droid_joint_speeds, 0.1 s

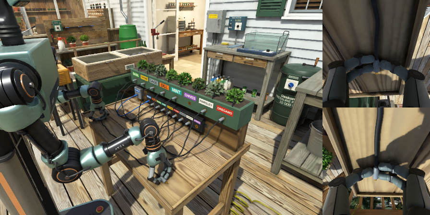R joints 7 -8 104 -23 -103 -33, 470 -258 2, 11 -25 -96, 89 45 -1, 9, tips 0 -14 130, 12 12 130, -12 11 131. L joints -28 29 134 16 -108 27, 255 343 1, -5 19 -98, -99 -16 2, 10, tips 0 15 130, 12 -12 130, -12 -12 131. Torso joints 708. Base. Camera 296 -778 629, 29 84 -47, 94 -34 -3

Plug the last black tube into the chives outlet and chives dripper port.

[0.01, 0.01, -0.01, 0.01, 0.00, 0.00, 0.92, 0.000, 0.000, 0.000, 0.000, -0.026, -0.006, 0.000, 0.000, 0.000, 0.00, 0.00, 0.00, 0.00, 0.00, 0.00, 0.93, 0.000, 0.000, 0.000, 0.000, 0.000, 0.000, 0.000, 0.000, 0.000, 0.000, 0.000, 0.000, 0.00]
